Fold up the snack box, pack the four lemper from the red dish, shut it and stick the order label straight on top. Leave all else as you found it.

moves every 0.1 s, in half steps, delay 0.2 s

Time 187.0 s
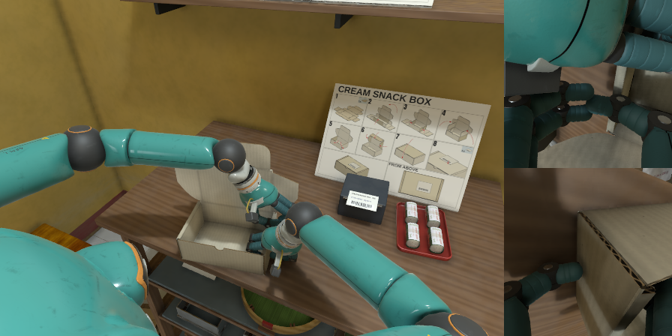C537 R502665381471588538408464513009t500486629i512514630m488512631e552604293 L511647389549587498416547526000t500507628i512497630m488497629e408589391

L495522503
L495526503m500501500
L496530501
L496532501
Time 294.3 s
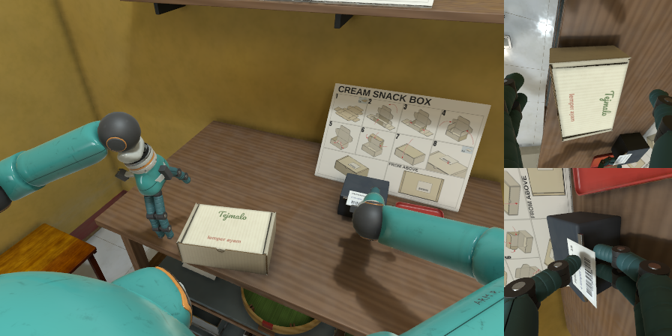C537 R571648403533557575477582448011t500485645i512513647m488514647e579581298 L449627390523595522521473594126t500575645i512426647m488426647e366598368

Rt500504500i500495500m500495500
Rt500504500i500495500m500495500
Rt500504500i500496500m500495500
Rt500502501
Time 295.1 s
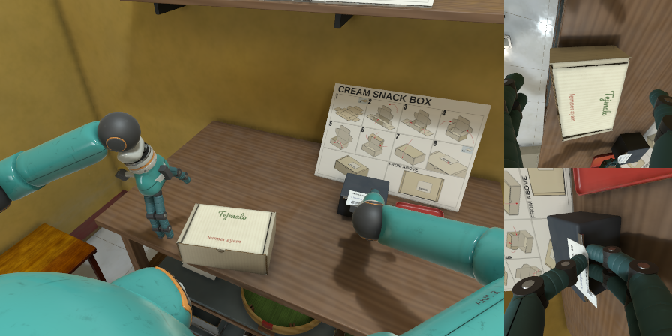C537 R571648403533557575477582448000t500491646i512505647m488505646e579581298 L449627390523595522521473594126t500575645i512426647m488426647e366598368

Rt500523486i500481490m500482491
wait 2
R498498499
R498496499499500497500
R498492499498500493500
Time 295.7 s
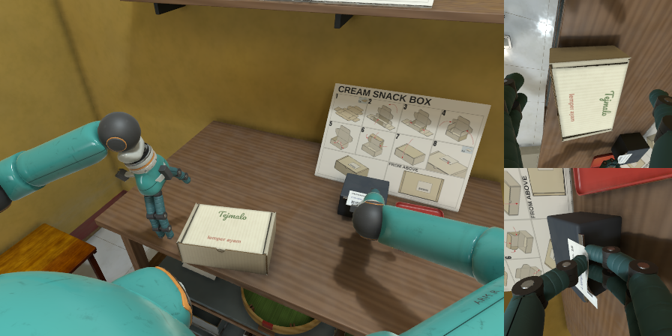C537 R571648403533557575477582448000t500493644i512504646m488504646e579581298 L449627390523595522521473594126t500575645i512426647m488426647e366598368

R498488499497500491500
R499486497495500490500
R499482497495500490500
R501480498497500491500m500480489
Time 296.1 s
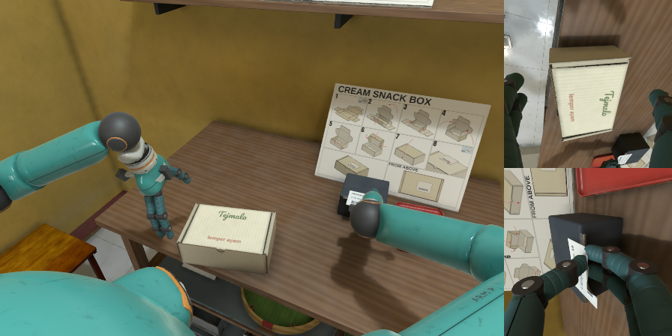C537 R571648403536557574480582446000t500493644i512504646m488505646e578581299 L450627390523595522521473594126t500575645i512426647m488426647e366598368

R501478498499500491500
R501474496499500489500
R499472497499500489500m500477487
R498472499499500491500
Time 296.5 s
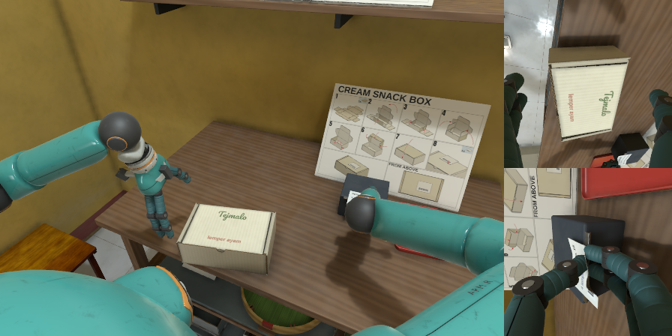C537 R571646403539558571486581443000t500493644i512504646m488507647e578580301 L450627390523595522521473594126t500575645i512426647m488426647e366598369

R498472499500500494500
R499474497500500494500
R499476497502500494500
hold
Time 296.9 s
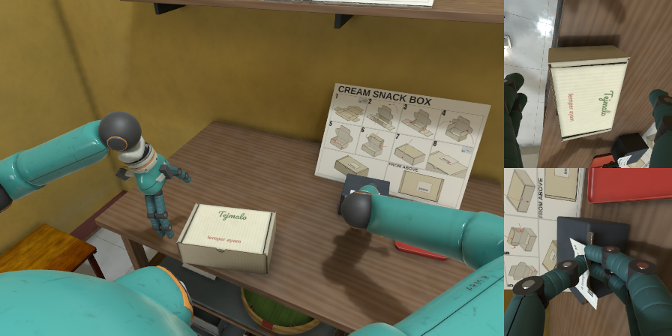C537 R571644403542558570491580440000t500494644i512504646m488507648e577579302 L450627390523595522521473594126t500575645i512426647m488426647e366598368

hold
Rt500521488i500483491m500475486
hold
hold
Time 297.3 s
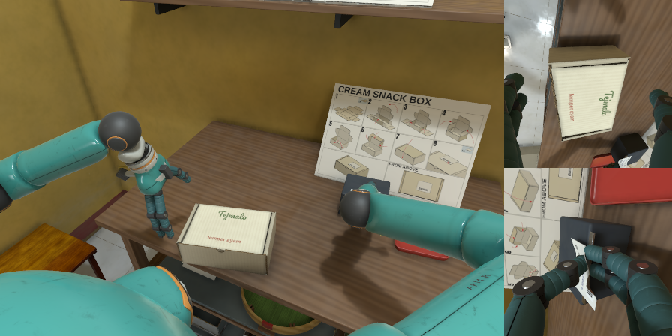C537 R571643403543557570492579440000t500494644i512504646m488508648e577578302 L450627390523595522521473594126t500575645i512426647m488426647e366598368

R500500500t500521487i500482490m500479488
R501500503
R501494503
R500492500
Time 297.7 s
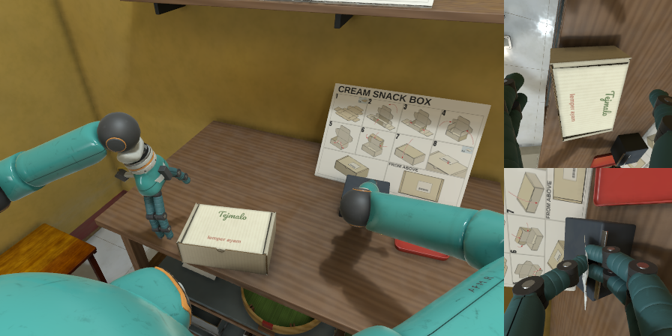C537 R571641403544556570493580441000t500493644i512504646m488505646e577577302 L449627390523595522521474594126t500575645i512426647m488426647e366598368

hold
hold
R500498500
hold
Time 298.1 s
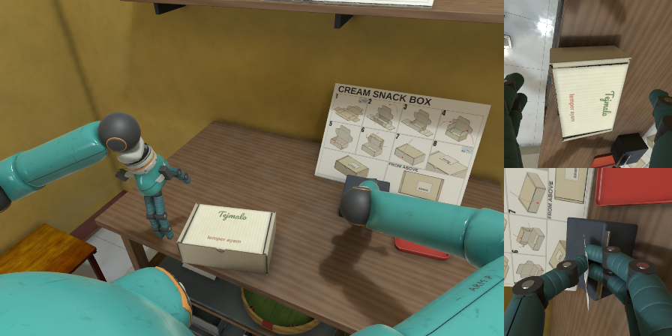C537 R571640403544556570493580441000t500493644i512504646m488505646e577577302 L449627390523595522521473594126t500575645i512426647m488426647e366598368

hold
hold
hold
hold
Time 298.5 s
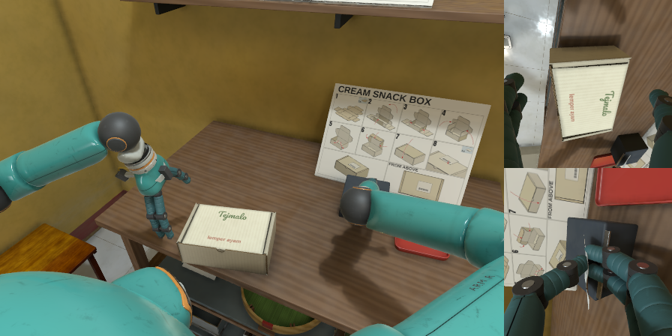C537 R571640403544556570493580441000t500493644i512504646m488505646e577577302 L449627390523595522521473594126t500575645i512426647m488426647e366598368

hold
hold
R502498501
hold
R500498500
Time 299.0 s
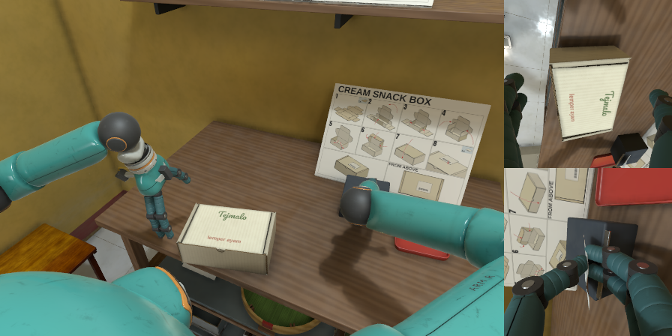C537 R571640403544556570493580441000t500493644i512504646m488505646e577577302 L449627390523595522521473594126t500575645i512426647m488426647e366598368

hold
hold
R500496500502500507500 L508500509
R501490498506500514500 L518502522498500499500
